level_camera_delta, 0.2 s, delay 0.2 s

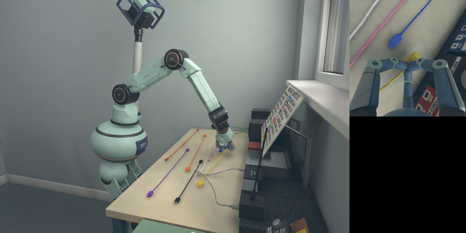R 284 452 1242, 32 82 47, 95 -29 -14, 3, tips 0 -10 132, 7 4 130, -8 6 132. Base. Camera 487, -1 21 98, 100 3 0

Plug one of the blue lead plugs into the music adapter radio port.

R526496544501489500497t500503498i497498499m504497496 B500500500
